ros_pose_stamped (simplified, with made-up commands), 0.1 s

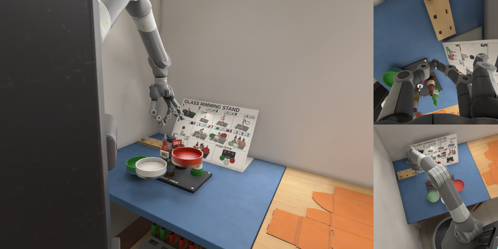R 611 -315 191, 3 -7 -100, 33 -94 8, 2, tips 0 -14 176, 30 102 174, 0 12 178, -30 95 176. Base. Camera -484 -129 499, 92 -26 -29, -26 -96 5
pose: {position: {x: 0.6108, y: -0.3150, z: 0.1912}, orientation: {x: 0.985, y: 0.169, z: 0.006, w: 0.039}}
gripper: {position: 0.0024}
thumb: {thumb_x: 0.0000, thumb_y: -0.0141, thumb_z: 0.1755}
index: {index_x: 0.0303, index_y: 0.1016, index_z: 0.1742}
middle: {middle_x: 0.0000, middle_y: 0.0116, middle_z: 0.1776}
ring: {ring_x: -0.0303, ring_y: 0.0946, ring_z: 0.1761}
base: {forward: 0.0000, left: 0.0000, turn_left: 0.000}

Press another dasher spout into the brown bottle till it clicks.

pose: {position: {x: 0.5714, y: -0.3269, z: 0.1910}, orientation: {x: 0.999, y: 0.035, z: 0.001, w: 0.040}}
gripper: {position: 0.0000}
thumb: {thumb_x: 0.0000, thumb_y: -0.0065, thumb_z: 0.1726}
index: {index_x: 0.0303, index_y: 0.1085, index_z: 0.1696}
middle: {middle_x: 0.0000, middle_y: 0.0008, middle_z: 0.1729}
ring: {ring_x: -0.0303, ring_y: 0.0940, ring_z: 0.1763}
base: {forward: -0.0001, left: 0.0000, turn_left: 0.000}
